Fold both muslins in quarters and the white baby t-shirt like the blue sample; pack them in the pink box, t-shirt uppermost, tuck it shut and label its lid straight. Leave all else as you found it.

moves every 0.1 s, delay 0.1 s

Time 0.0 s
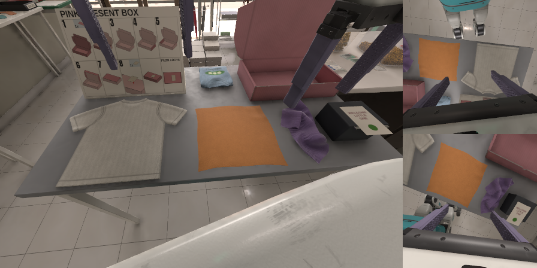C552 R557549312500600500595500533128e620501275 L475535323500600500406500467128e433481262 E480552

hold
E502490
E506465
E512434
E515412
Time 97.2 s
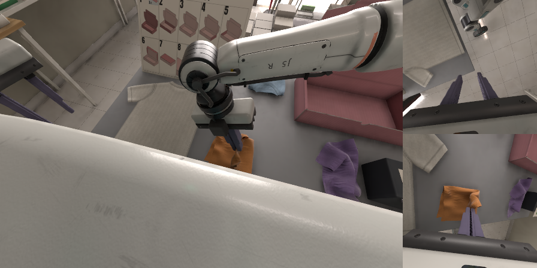C562 R524604293544588485584453472002e565522290 L401586309500600500447500415046e361544251 E515562

R486515505498500493500
R488515504498500494500
R490513504499499496500
R492511503499499497500
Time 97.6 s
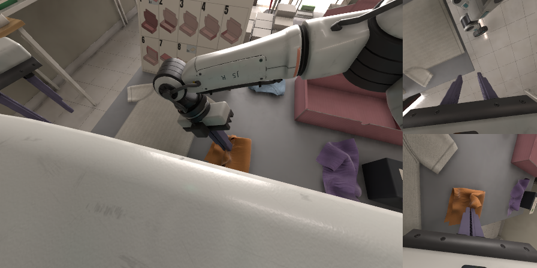C562 R518609295552584483579445474002e552526292 L401585309500600499447500415046e361544252 E515562

R495508502499500497500
R497505501
hold
R500501501
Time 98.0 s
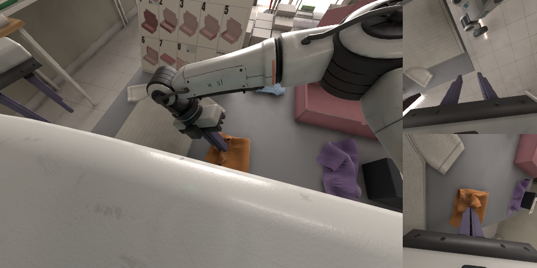C562 R517612296554582482578443474002e548529292 L401585309500600499447500415046e361544252 E515562

hold
hold
hold
R499500499500500499524
R497499500
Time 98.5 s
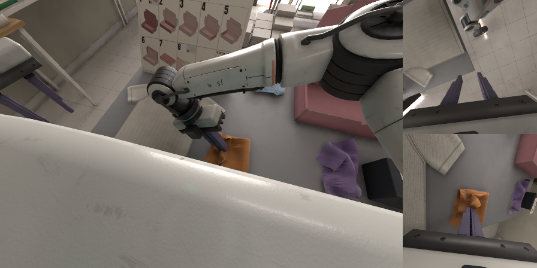C562 R516612296555582482578443474002e547529292 L401585309500600499447500415046e361544252 E515562

R495499501500500501500
R494500501500500502500
R495500501501500502500
R496499501501500503500
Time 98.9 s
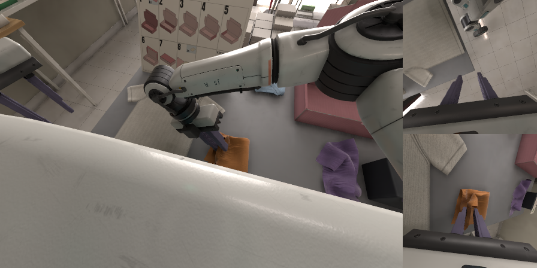C562 R514612296553583483579444474026e547529291 L401585309500600499447500415046e361544252 E515562

R497499501
R498500501501500501500
R499500500500500501500
R500500500
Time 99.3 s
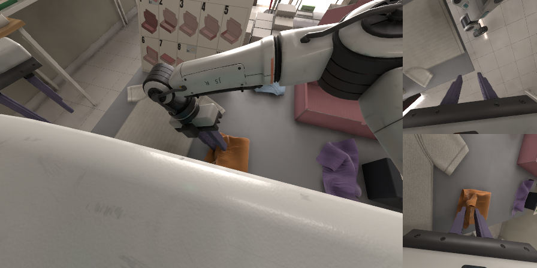C562 R513611297551584483580446474026e548529292 L401585309500600499447500415046e361544252 E515562

hold
hold
hold
R500500500501500500504
R500500500501500501500
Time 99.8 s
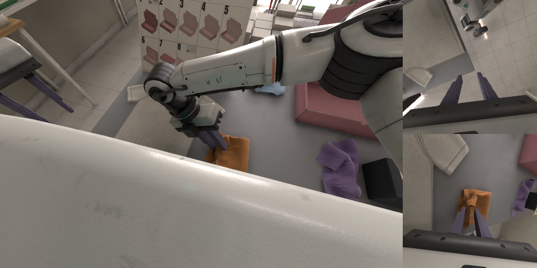C562 R513612297551585483580447473026e548529292 L401585309500600499447500415046e361544252 E515562

R500500500501500503500
R499500500501500504500
R499500500501500505500
R499500501502500506500
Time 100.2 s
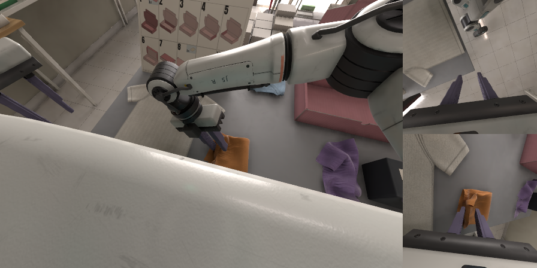C562 R513612297546588485583452472030e552528292 L401585309500600499447500415046e361544252 E515562

R498500501502500507500
R497501501503500508500
R497501501503500509500
R496501501503500510500
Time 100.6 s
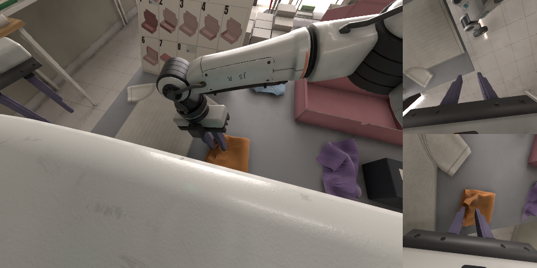C562 R512612297535593489588464471030e559526291 L401585309500600499447500415046e361544252 E515562

R496501501503500510500
R495501501503500510500
R494502502503500510500
R494502502503500510500
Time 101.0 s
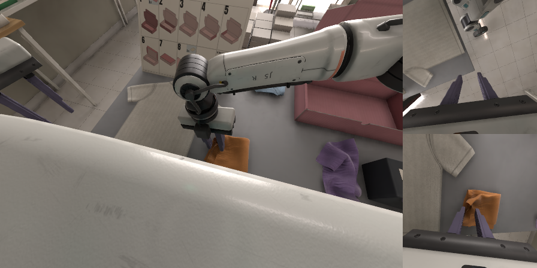C562 R510613298520598494593479469030e568526290 L401585309500600499447500415046e361544252 E515562

R493502502503500510500
R492502502503500510500
R491502503502500508500
R491501503502500506500
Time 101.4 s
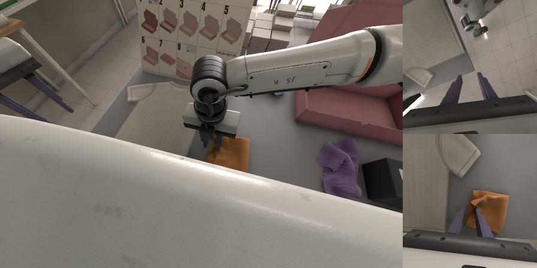C562 R506613299506600498595494469030e574528289 L401585309500600499447500415046e361544252 E515562

R490501503502500504500
R489500503501500503500
R491500503
R495499502500500501500
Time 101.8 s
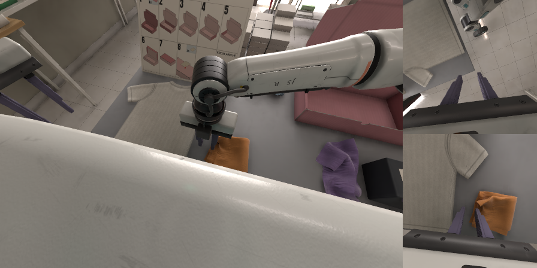C562 R502613300501600500595499469030e574529289 L401585309500600499447500415046e361544252 E515562

R496496501
R497493501
R497491501
R498490501
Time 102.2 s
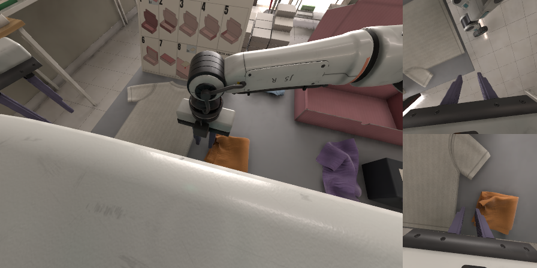C562 R500611301500600500595500469030e573528289 L401585309500600499447500415046e361544252 E515562

R499490501
R499491500
R499492500
R500494500
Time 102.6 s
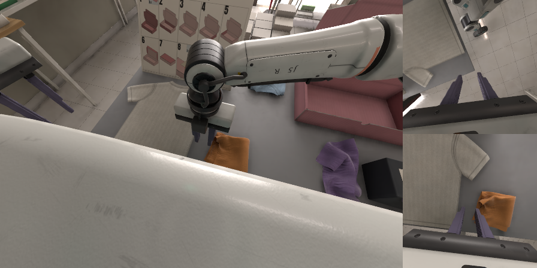C562 R500607301500600500595500469030e573526289 L401585309500600499447500415046e361544252 E515562

R500496500
R500497500
hold
hold
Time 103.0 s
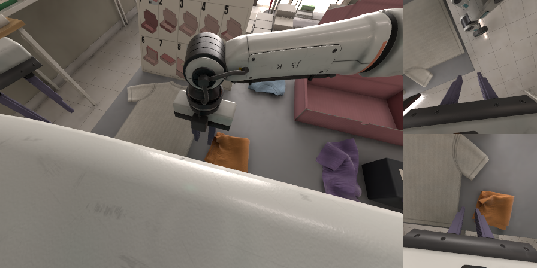C562 R500605301500600500595500469030e573525289 L401585309500600499447500415046e361544252 E515562

hold
R503499500500501501510
R507498500500502501500
R513495500500505500500
R519493499500508500500
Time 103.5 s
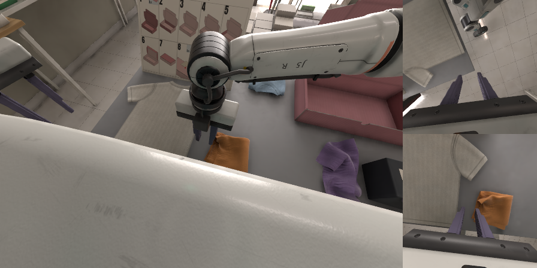C562 R502605301500600500594500466040e576524288 L401585309500600499447500415046e361544252 E515562

R526491499500511500500
R532489499500513500500e530489487
R537488499500515500500
R539488499499517500500
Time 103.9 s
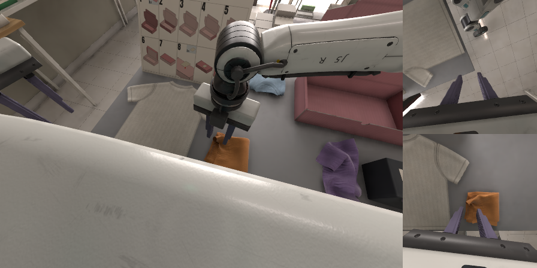C562 R514600300499600501587501450040e589521282 L401586309500600499447500415046e361544251 E515562

R538491498499518500500
R535494497500518500500
R533497497500518499500
R532499498499518499500
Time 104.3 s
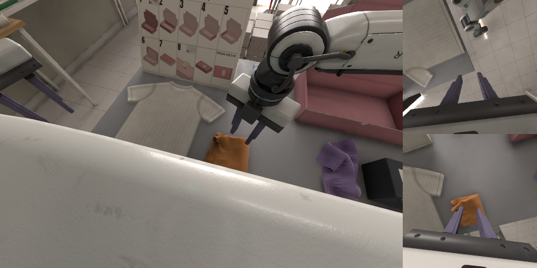C562 R531597299499600501570502428040e603520273 L401586309500600499447500415046e361544251 E515562

R531499498499518500500
R531499498500518500500
R529499498500518499500e518497480
R528499498499517499500e517497480
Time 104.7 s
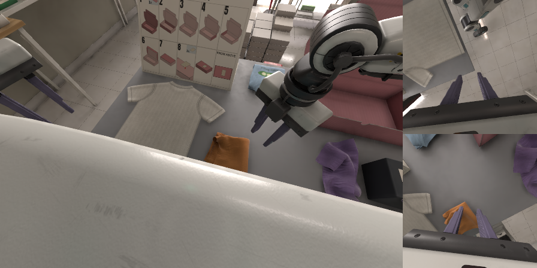C562 R545596298499600501547501412040e613520263 L401586309500600499447500415046e361544251 E515562

R527499497499517500500e515500480
R526500497500518500500
R524500497500518500500
R522500497500518499500
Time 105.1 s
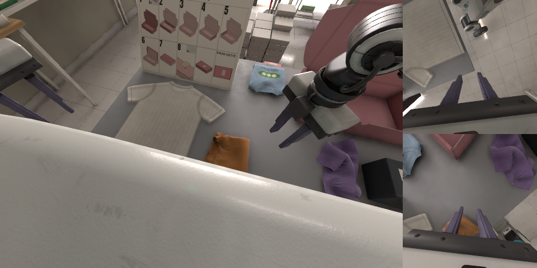C562 R556596297499600500521501402040e620520254 L401586309500600499447500415046e361544251 E515562

R519500497500516499500
R516500498500514500500
R512500498500511500500
R509500498500509500500
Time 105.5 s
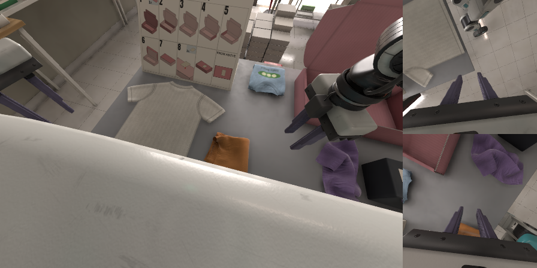C562 R564596296499600501498501400040e623521248 L401586309500600499447500415046e361544252 E515562

R505500499500506500500
R503499500500503500500
hold
R500500500
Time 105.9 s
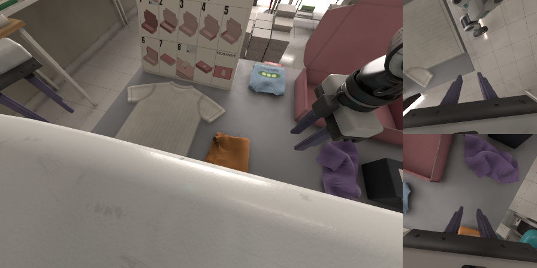C562 R566596295499600501490501401040e624521246 L401586309500600499447500415046e361544251 E515562

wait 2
R500500500 B500500497
B500500487
B500500472
R501500500500501500500 L501500501 B500500458
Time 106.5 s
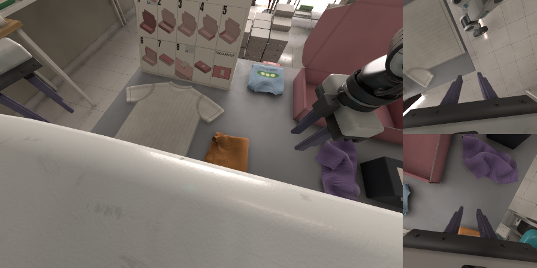C562 R566596295499600501490501400040e624521244 L401586309500600499447500415046e362544253 E515562

R501500499 B500500447
B500500438
L501500500 B500500432
B500500429
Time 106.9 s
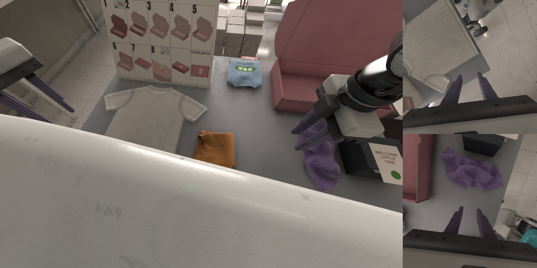C562 R567596295499600501489501401040e625521242 L402586310500600499447499415046e362543256 E515562

B500500430
B500500433
B500500440
B500500450
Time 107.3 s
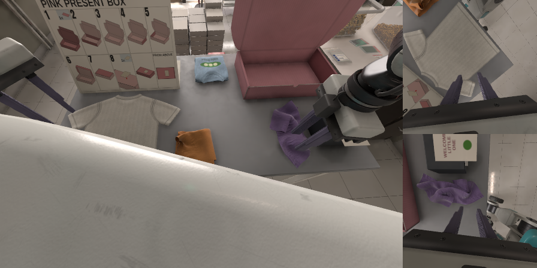C562 R567596295499600501489501401040e625521243 L402586310500600499447499415046e362543255 E515562

L499500500 B500500462
B500500475
L499500499 B500500489
R499500501 L499500499
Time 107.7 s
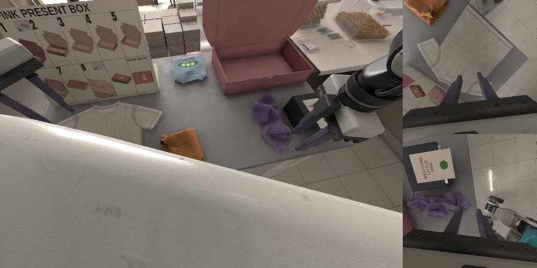C562 R567596295499600501489501401040e624521246 L402586310500600499447499415046e361543252 E515562

hold
hold
hold
R499503500
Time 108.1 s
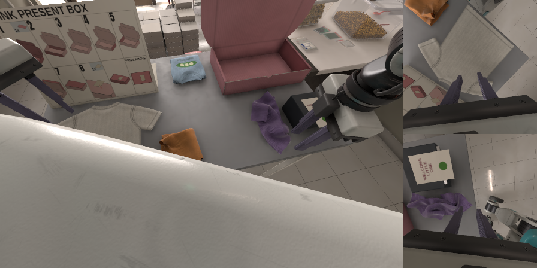C562 R566596295499600501489501401040e624521246 L401586309500600499447500415046e361543252 E515562

R498507501
R498513502
R497518502501499500500
R497520502
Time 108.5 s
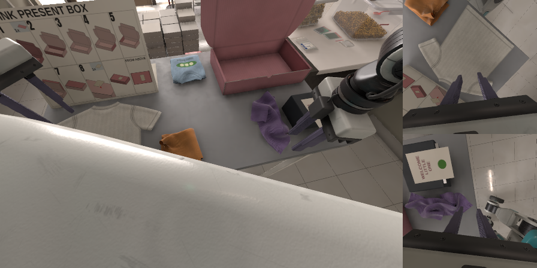C562 R566600296499600501489501401040e623523248 L401586309500600499447500415046e361543252 E515562

R498521501501499500500
R499521501
R498521501500499499500
R499521501
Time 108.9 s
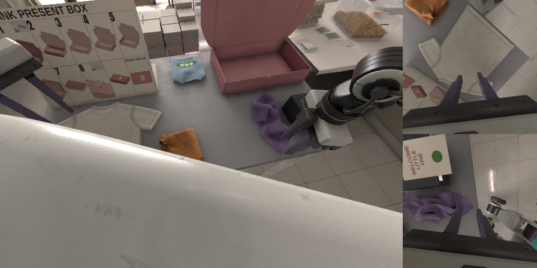C562 R565610296500600502491502400040e623528250 L401586309500600499447500415046e361543252 E515562

R500519500
R501514500
R500509500
hold
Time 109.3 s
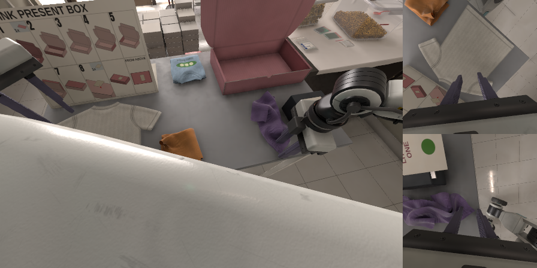C562 R565617297500600501491501400040e622531252 L401586309500600499447500415046e361543252 E515562

R500501500
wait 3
R500500500
R500502500
R500503500
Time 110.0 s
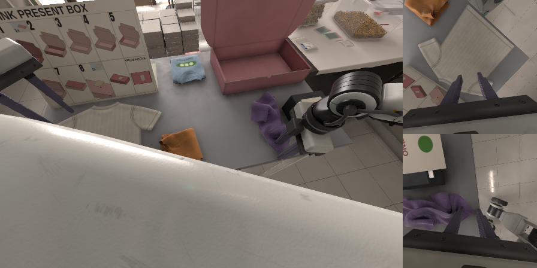C562 R564618296500600502491502400040e622531252 L401586309500600499447500415046e361543252 E515562

R500503500
R500504500
R500504500500500500503
R500504499500500500503
hold
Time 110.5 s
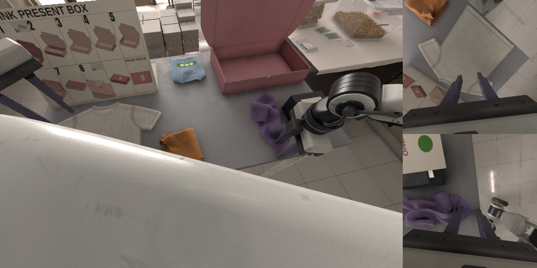C562 R565618297500600502492502400040e622531252 L401586309500600500447500415046e361543252 E515562

R500503499499500501503
R500503499499500501503
R500503499500500500494
R500504500
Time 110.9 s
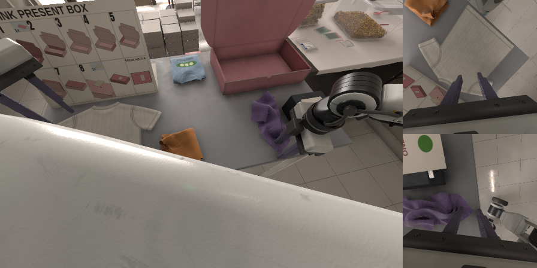C562 R564618297500600502491502400040e622531251 L401586309500600499447500415046e361543252 E515562

R500503502500500500493
R500503502
R500503502500500500495
R500503502
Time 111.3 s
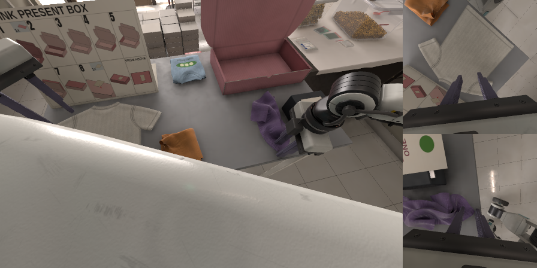C562 R565618298500600503491503400028e622531252 L401586309500600499447500415046e361543252 E515562

R500503502500500500497
R501503502
R500503502500500500496
R500503502
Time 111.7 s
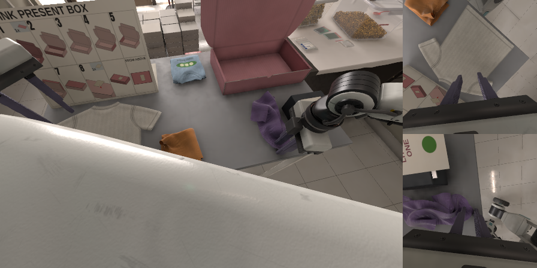C562 R565618299500600503491504400021e622531252 L401586309500600500447500415046e361543252 E515562

R500503502500500500496
R500503502
R500503502500500500496
R500504502
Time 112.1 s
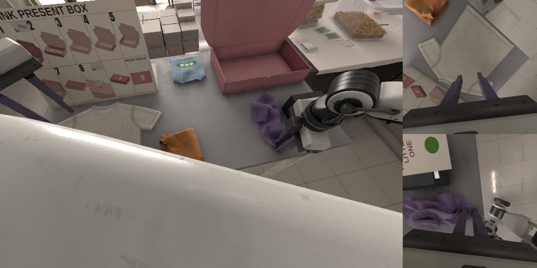C562 R565618300501600504491504400013e622531253 L401586309500600500447500415046e361543252 E515562

R500504501
R501504501500500501500
R501503500500500501494
R500504500500500500494
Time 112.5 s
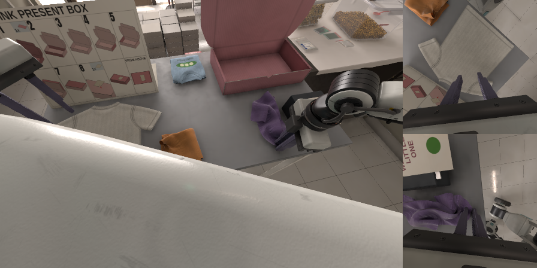C562 R565618300500600505491505400003e622531252 L401586309500600499447500415046e361543252 E515562

R500504499500500500495
hold
R500504499499500500500
hold
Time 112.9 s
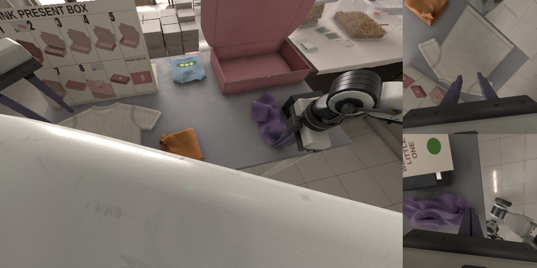C562 R565618300500600505491505401002e622531252 L401586309500600500447500415046e361543252 E515562

hold
R500504498
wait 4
R500498500
R499495500
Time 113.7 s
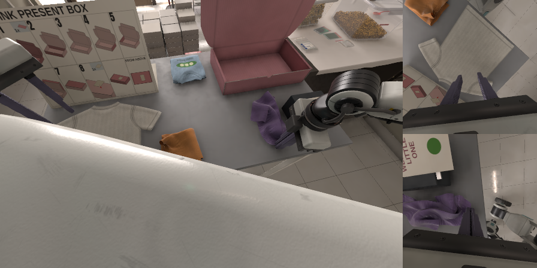C562 R565617300500600505491505400002e622531252 L401586309500600499447500415046e361543252 E515562

R498491502499499500500
R498486503
R498480505499499500500
R497476505498498500500
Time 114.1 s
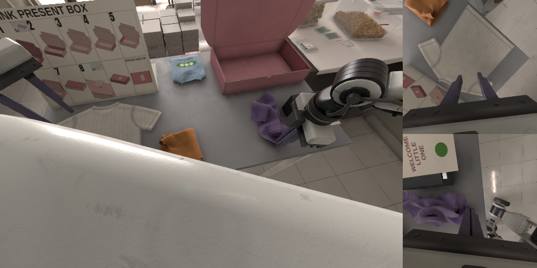C562 R564611302500600503492503400002e621529253 L401586309500600499447500415046e361543252 E515562

R496472507497498500500
R495468509497498500500
R493465511498497500500
R493465512499497500500
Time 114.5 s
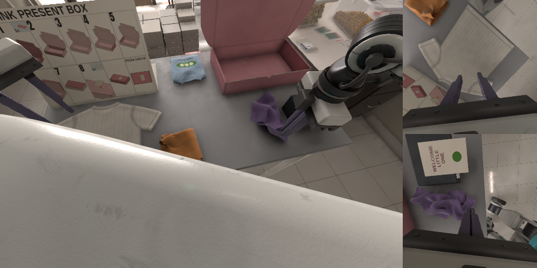C562 R562597305500600500496500400002e618523257 L401586309500600499447500415046e361543252 E515562

R492465513499497500500e490481509
R491465513500497500500
R490466514500497500500
R490466515500497500500
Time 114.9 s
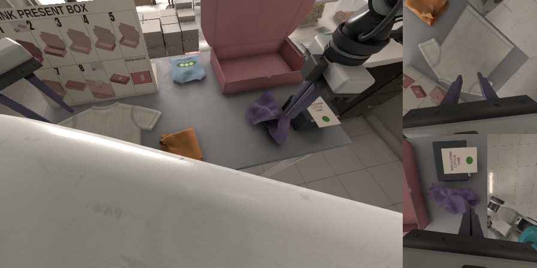C562 R558582311500600499501499400002e613515261 L401586309500600499447500415046e361543252 E515562

R490466515500497500500
R490466514500497500500
R490466514500497500500
R490466514500497500500
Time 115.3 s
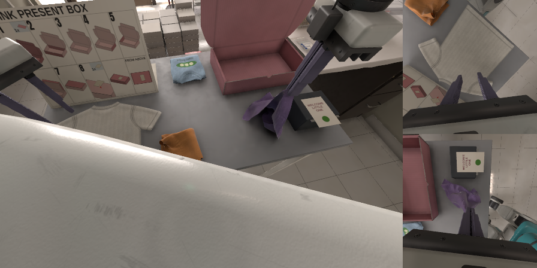C562 R554566318500600499505499400002e607509266 L401586309500600499447500415046e361543252 E515562

R491466514500497500500
R492466512500496500500
R492464512501496500500e481481506
R492465511501496500500e479476503
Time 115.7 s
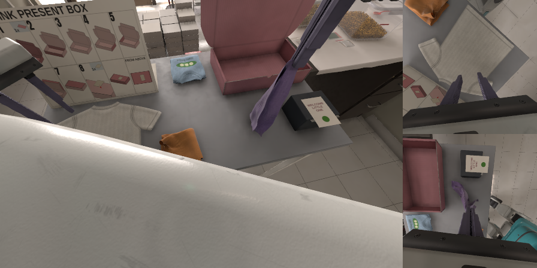C562 R550551323499600499510499401002e598502270 L401586309500600499447500415046e361543252 E515562

R493466511500495500500e477475501
R494467511500496500500e476477501
R495470509501497500500e478479500
R496475507501497499500e481484500
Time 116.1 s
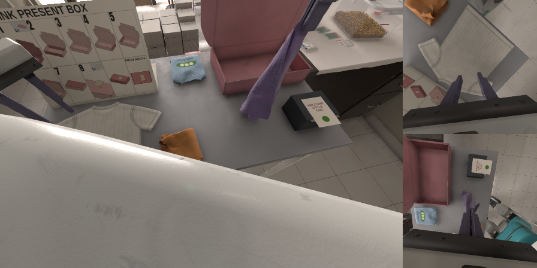C562 R547536328499600499516499401002e588492270 L401586309500600499447500415046e361543252 E515562

R497480506500497499500e483487500
R497485505500498500500e485488499
R498490503e491492498
R499494502500499500500
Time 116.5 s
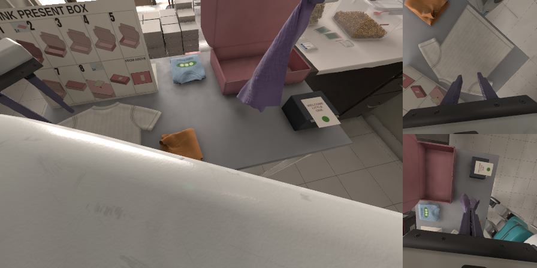C562 R546529330500600499519499402002e582487270 L401586309500600499447500415046e361543252 E515562

R500497501
hold
hold
hold
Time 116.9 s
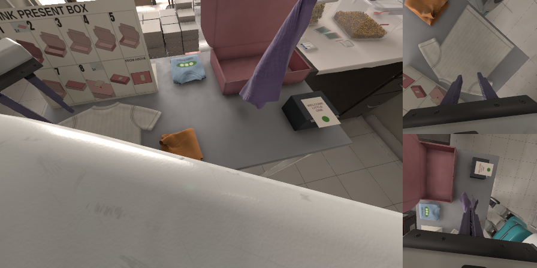C562 R546528330500600499520499402002e581487270 L401586309500600499447500415046e361543252 E515562

hold
hold
hold
hold
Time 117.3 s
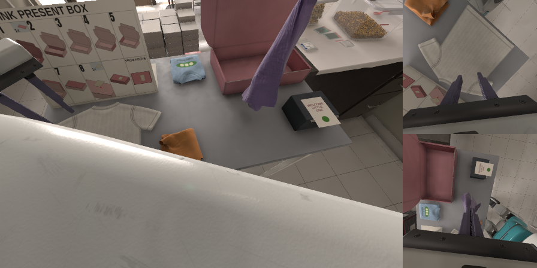C562 R546528330500600499520499402002e581487270 L401586309500600499447500415046e361543252 E515562

hold
hold
hold
hold
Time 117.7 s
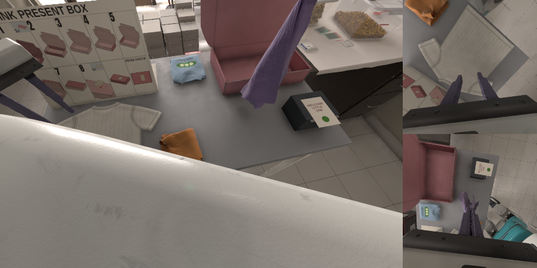C562 R546528330500600499520499402002e581487270 L401586309500600499447500415046e361543251 E515562

hold
hold
hold
hold
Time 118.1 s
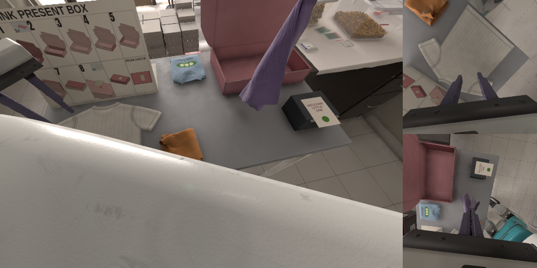C562 R546528330500600499520499402002e581487270 L401586309500600499447500415046e361543251 E515562

hold
hold
hold
hold
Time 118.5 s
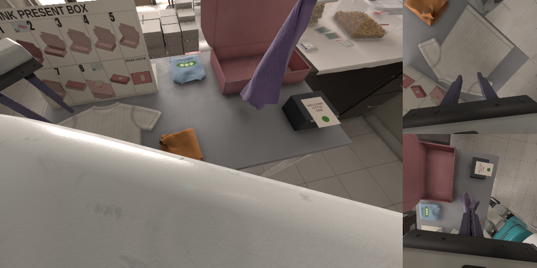C562 R546528330500600499520499402002e581487270 L401586309500600499447500415046e361543251 E515562

hold
hold
hold
hold
